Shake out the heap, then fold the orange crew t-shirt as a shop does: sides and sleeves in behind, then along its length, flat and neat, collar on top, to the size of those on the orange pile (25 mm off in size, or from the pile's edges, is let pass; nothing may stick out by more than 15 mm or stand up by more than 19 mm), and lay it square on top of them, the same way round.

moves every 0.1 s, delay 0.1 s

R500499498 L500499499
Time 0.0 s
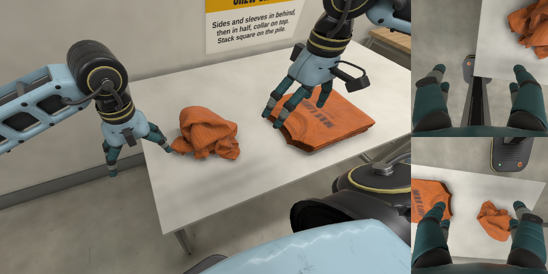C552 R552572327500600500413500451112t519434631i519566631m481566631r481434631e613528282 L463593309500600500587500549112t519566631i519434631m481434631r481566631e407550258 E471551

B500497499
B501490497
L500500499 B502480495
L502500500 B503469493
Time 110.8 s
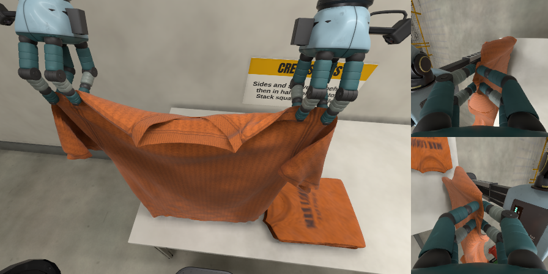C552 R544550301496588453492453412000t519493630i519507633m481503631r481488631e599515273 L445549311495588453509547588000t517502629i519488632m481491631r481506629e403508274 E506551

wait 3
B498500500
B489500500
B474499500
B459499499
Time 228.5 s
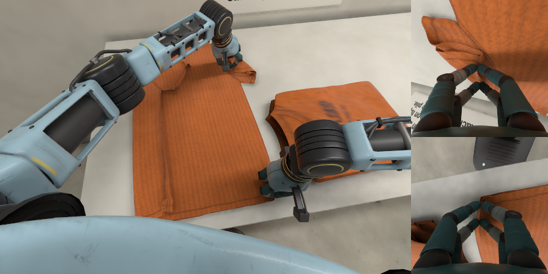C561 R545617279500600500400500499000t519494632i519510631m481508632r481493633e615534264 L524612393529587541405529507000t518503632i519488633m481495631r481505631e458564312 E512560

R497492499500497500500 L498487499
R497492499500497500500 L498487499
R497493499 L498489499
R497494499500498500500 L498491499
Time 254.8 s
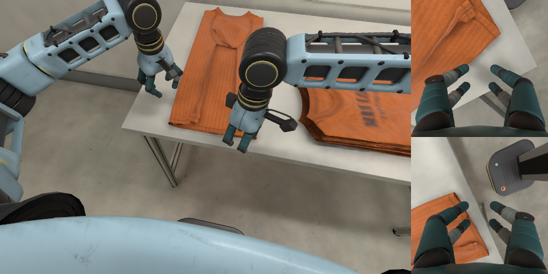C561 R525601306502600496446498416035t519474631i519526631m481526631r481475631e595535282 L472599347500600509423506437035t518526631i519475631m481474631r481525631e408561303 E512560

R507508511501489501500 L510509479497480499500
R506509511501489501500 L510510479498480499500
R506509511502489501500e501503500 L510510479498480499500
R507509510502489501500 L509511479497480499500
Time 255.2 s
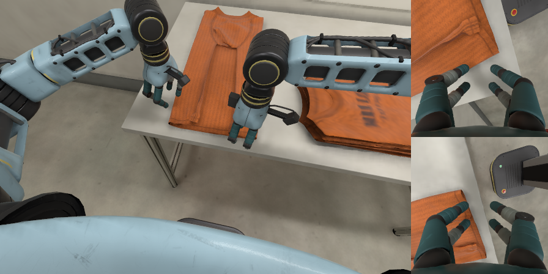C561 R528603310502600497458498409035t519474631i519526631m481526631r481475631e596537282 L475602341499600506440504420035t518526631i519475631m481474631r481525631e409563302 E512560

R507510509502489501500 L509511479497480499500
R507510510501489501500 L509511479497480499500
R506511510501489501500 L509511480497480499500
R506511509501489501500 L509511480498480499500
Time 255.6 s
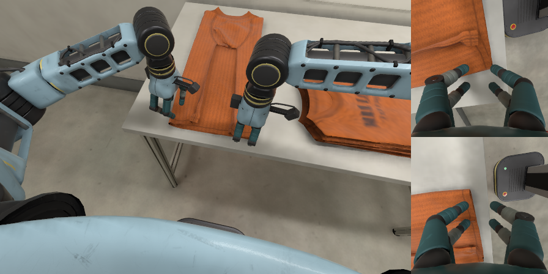C561 R530607314501600499470499405035t519474631i519526631m481526631r481475631e597538282 L478607334499600503460502408035t518526631i519475631m481474631r481525631e410566302 E512560

R505509507501490500500 L508510483498483499500
R504507506501492500500 L506508486498487499500e502503500
hold
L502502496499496500500
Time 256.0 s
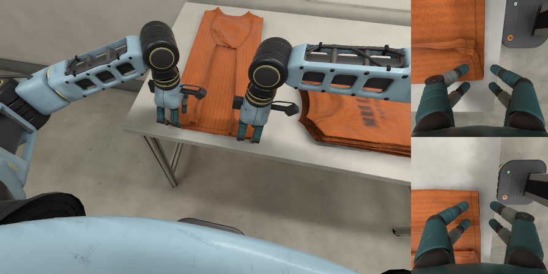C561 R531610317500600499481499402035t519474631i519526631m481526631r481475631e597540282 L480610328500600501479501402035t518526631i519475631m481474631r481525631e410569301 E512560

L501500498
hold
hold
R501502499 L500502499
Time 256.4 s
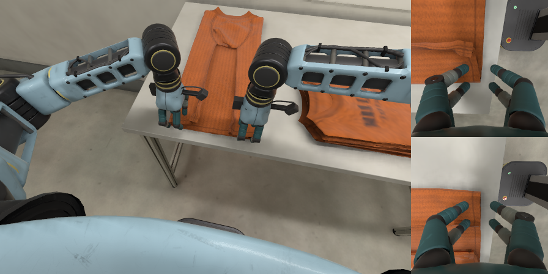C561 R531611317500600500483500401035t519474631i519526631m481526631r481475631e597540282 L481611327500600500483500401035t518526631i519475631m481474631r481525631e410569302 E512560

R500504499 L500504499
R500508499 L499508499
R500510499 L499510499
R500512499 L499512499
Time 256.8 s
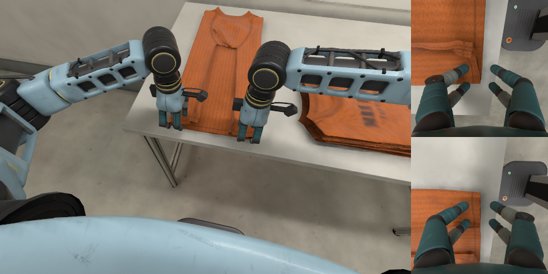C561 R531612317500600499483499401035t519474631i519526631m481526631r481475631e597541282 L481612327500600500483499401035t518526631i519475631m481474631r481525631e410569301 E512560

R500512499 L500512499
R500511498 L500511499
R500509499 L500509498
hold
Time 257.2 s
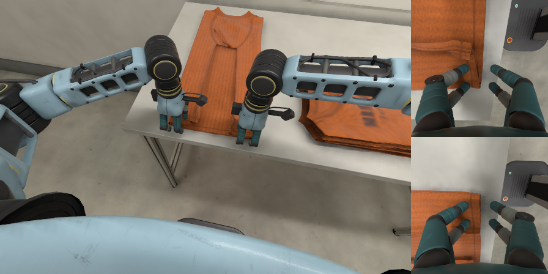C561 R531616317500600499483499402035t519474631i519526631m481526631r481475631e597543282 L480616327500600500483499401035t518526631i519475631m481474631r481525631e410570301 E512560

hold
hold
hold
Rr500499500
hold
L500500500
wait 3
L500500499
Lm500500501
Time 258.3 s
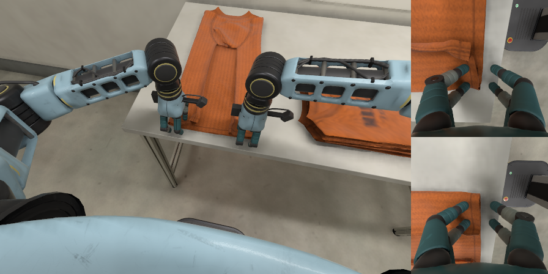C561 R531617317500600500483500402035t519474631i519526631m481526631r481474631e597544282 L480617327500600500483500401035t518526631i519475631m481474631r481525631e410571300 E512560

hold
R501502499 L500501499
L500502499
R500503499
Rr500499501
L500501499500500500500i500499500
hold
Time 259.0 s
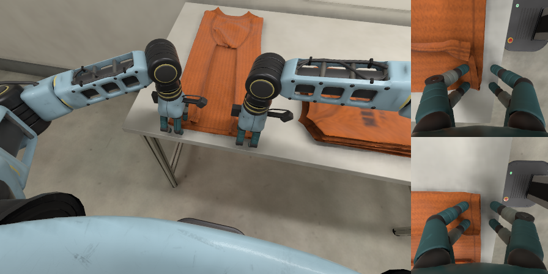C561 R531618317500600500483500401035t519474631i519526631m481526631r481475631e597544283 L480618328500600500483500402035t518526631i519475631m481475632r481525631e410571300 E512560

Lm500500499
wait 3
R501502499t500505500i500495500m500495500r500505500 L500501500t500495500i500504500m500504500r500495500
R501502501 L500501502
R501502502t500505500m500495500r500505500 L501501503t500495500i500504500
R501502503t500505500i500495500m500495500r500505500 L501501503t500495500i500504500m500504500r500495500
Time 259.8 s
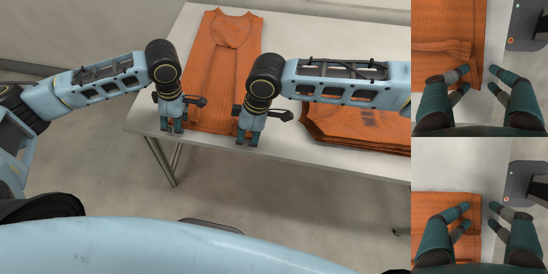C561 R531618318500600500483500402029t519477631i519523631m481523631r481477631e597544283 L480618328500600500483500401030t518522631i519476631m481476631r481522631e410571300 E512560

R501502502t500505500i500495500m500495500r500505500 L501501503t500495500i500504500m500504500r500495500
R501502502t500505500m500495500r500505500 L501500502t500495500i500504500
R501502502t500505500i500495500m500495500r500504500 L501500502t500495500i500504501m500503501r500495500
Rt500505500i500495500m500495500r500504500 L501500502t500495500i500504501m500503501r500495500
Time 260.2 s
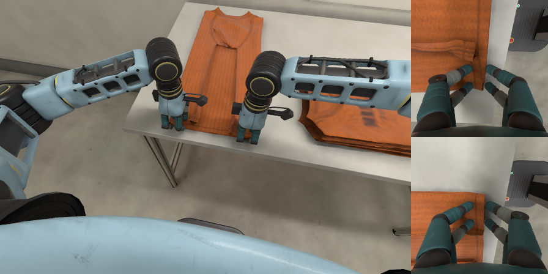C561 R532618319500600500483500401018t519483631i519518631m481517631r481483631e597544283 L481618329500600500483500401019t518517631i519481630m481481630r481517631e410571301 E512560

R501502501t500505500m500495500r500504500 L501501503t500495500i500504500m500503500
R501502501t500505500i500495500m500495500r500504500 Lt500495500i500505500m500504500r500495500
R501503502t500505500i500495500m500495500r500504500 L501501502t500495500i500505500m500504500r500495500
R501503502t500505500i500495500m500494500r500504500 L501501502t500495500m500504501r500495500
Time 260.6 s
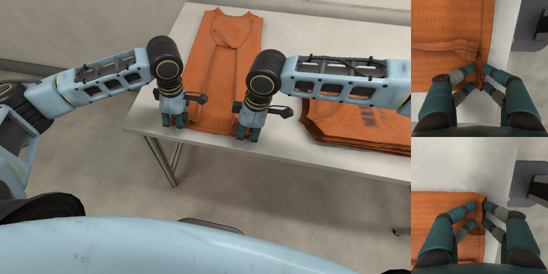C561 R532618320500600500483500402009t519488631i519513631m481512631r481487631e596544283 L481618330500600500483500401010t518511631i519485631m481485631r481513631e411571301 E512560

R501502502t500505500i500495500m500494500r500504501 L501501503t500494500i500505500m500504501r500495500
R501502501t500505500i500495500m500494500r500499501 Lt500494500i500505500m500504500r500495500
Rt500505500i500494500m500493499r500498500 L500501501t500494500i500505500m500505500r500495500
R501503500t500501500i500493499m500492499 Lt500497499i500506500m500505500r500494500
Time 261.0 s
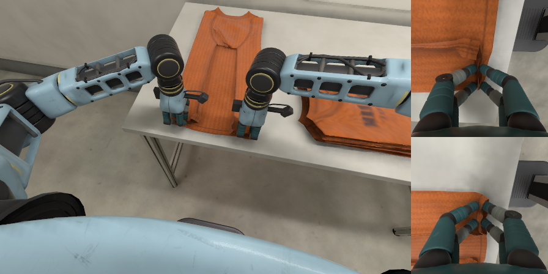C561 R532617321500600500483500401001t519492631i519509632m481509632r481490631e596544283 L481618331500600500483500401001t518506632i519489632m481489631r481508631e411571302 E512560

Ri500492499m500492499 Lt500498499i500502499m500506500r500493499
Rt500504498i500493497m500494497r500503499 Lm500507499
Rt500509496i500486493m500488493r500511496 L500502500t500494497i500507497m500506497r500493496
Rt500514493i500480488m500481488r500518492 Lt500489495i500515494m500513493r500485492
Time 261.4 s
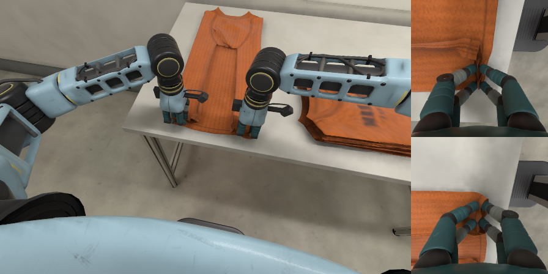C561 R532617321500600500483500401000t519492632i519508633m481505632r481487631e596545284 L481617332500600500483500401001t518506632i519489632m481490633r481507633e412571302 E512560

Rt500515493i500478488m500479488r500520491 Lt500485493i500522490m500520489r500479488
Ri500478488 Lt500484492i500523488m500522488r500477487
hold
hold
Li500523489
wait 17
R500500499 L500499499
R500497498 L500497498
R500494497 L500493497
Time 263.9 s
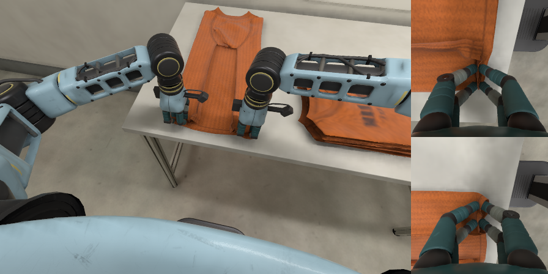C561 R532617321500600500483500401000t519493631i519508632m481505632r481489630e596544283 L481617332500600500483500401000t518505632i519490632m481490632r481507632e412571302 E512560

R500490496 L500490496
R500488495 L500488495
R499487494 L500487494
R499487493 L499487493
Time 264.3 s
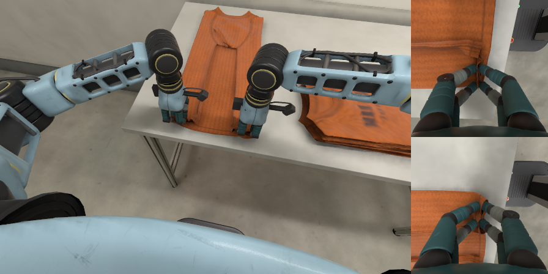C561 R532614320500600500483500402000t518494631i519508632m481505632r481489630e596543282 L481614330500600500483500401000t518505632i519490632m481490632r481507632e411570301 E512560

R499488493 L499488492
R499490493 L499490493
R499492493 L499492494
hold
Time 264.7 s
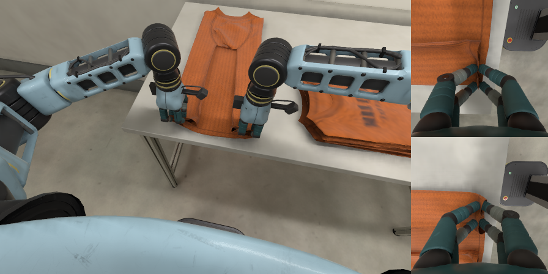C561 R532611318500600500483500401000t518494631i519508632m481505632r481489630e597542282 L481611328500600500483500401000t518505632i519489632m481490632r481507632e411569301 E512560

L500498497
hold
hold
hold
L500499499
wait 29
R499498495 L500499495
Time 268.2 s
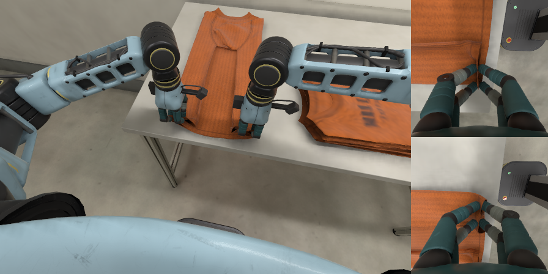C561 R531610317500600500483500401000t518494631i519508632m481505632r481489630e598541282 L481610328500600500483500401000t518505632i519489632m481490632r481507632e410569301 E512560

R499497491 L499497491
R497495485 L497496484
R497494480 L496494480
R496494477 L496494477
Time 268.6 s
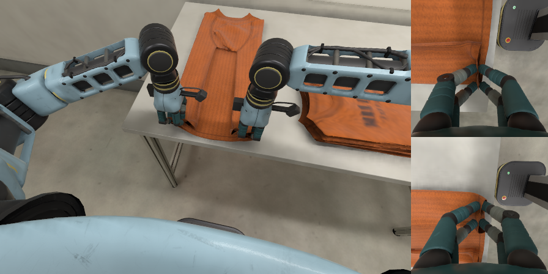C561 R531609314500600500483500402000t518494631i519508632m481505632r481489630e598541281 L480609325500600500483500401000t518505632i519489632m481490632r481507632e409569301 E512560

R496494476 L496494477
R497495479e504495497 L497495479
R497496484e503496498 L497496483
R498497490e501496499
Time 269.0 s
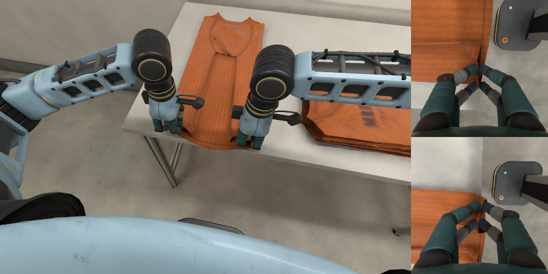C561 R530607307500600500483500402000t518494631i519508632m481505632r481489630e600540280 L479607318500600500483500402000t518505632i519489632m481490632r481507632e407568299 E512560

L499498495
hold
hold
hold
hold
